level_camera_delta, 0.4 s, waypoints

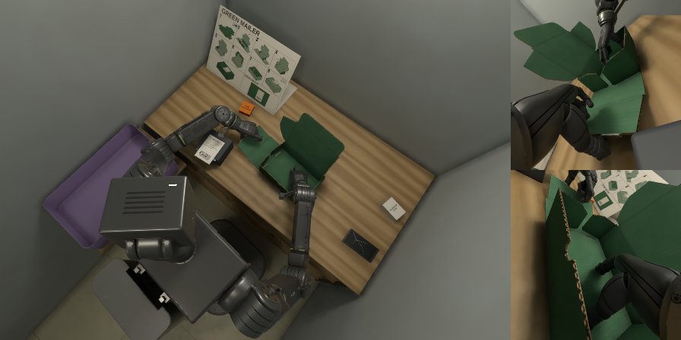R 171 1191 343, 1 100 3, 0 -3 100, 81, tips 13 -10 103, 20 88 104, 5 89 105, -8 34 56, -18 33 50. L -5 1175 530, 25 97 -8, -94 26 24, 30, tips 13 -10 91, 13 -68 92, 5 -37 63, -8 -34 56, -18 -33 50. Base. Camera 1223, 1 95 32, 100 -1 0

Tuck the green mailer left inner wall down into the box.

R500515499496500501500t501504501i500500500m501506501r500500500l500500500 L531436471504501505500t501499500i500500500m500500500r500500500l500500500 B500500500
